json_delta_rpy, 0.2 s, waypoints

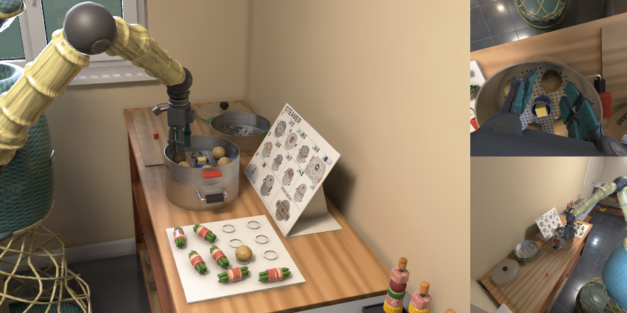R 608 33 168, 0 0 -100, 33 94 0, 54. Base. Camera 598 -1535 927, 11 88 -45, 99 -11 3

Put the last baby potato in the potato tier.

{"arm": {"position": {"x": 12.9, "y": -32.6, "z": 25.8}, "rotation": {"roll": 0.0, "pitch": 0.0, "yaw": 4.5}}}
